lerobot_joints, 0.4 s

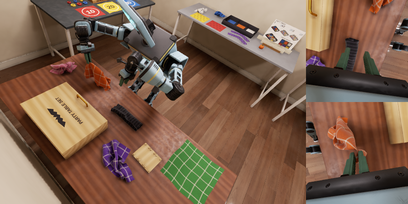R joints 132 57 -76 108 106 -84 -38, 521 -223 172, 15 38 -91, 99 -1 16, 10. L joints 135 36 -67 102 99 -101 -22, 518 135 229, 17 -20 -96, -98 0 -18, 36. Torso joints 274. Base. Camera 1074 667 1005, -57 -29 -76, -63 75 19
{"right_j1.pos": 132.3, "right_j2.pos": 57.0, "right_j3.pos": -75.8, "right_j4.pos": 107.6, "right_j5.pos": 106.4, "right_j6.pos": -84.5, "right_j7.pos": -38.0, "right_grip.pos": 9, "left_j1.pos": 135.2, "left_j2.pos": 36.0, "left_j3.pos": -67.5, "left_j4.pos": 101.8, "left_j5.pos": 99.2, "left_j6.pos": -101.4, "left_j7.pos": -22.3, "left_grip.pos": 33, "t1.pos": 273.8, "forward.pos": 0.0, "left.pos": 0.0, "turn_left.pos": 0.0}

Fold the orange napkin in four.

{"right_j1.pos": 128.9, "right_j2.pos": 62.3, "right_j3.pos": -78.5, "right_j4.pos": 107.4, "right_j5.pos": 107.3, "right_j6.pos": -82.0, "right_j7.pos": -44.4, "right_grip.pos": 5, "left_j1.pos": 135.4, "left_j2.pos": 36.0, "left_j3.pos": -67.4, "left_j4.pos": 101.7, "left_j5.pos": 99.3, "left_j6.pos": -101.6, "left_j7.pos": -22.3, "left_grip.pos": 33, "t1.pos": 272.1, "forward.pos": 0.0, "left.pos": -0.2, "turn_left.pos": 0.0}
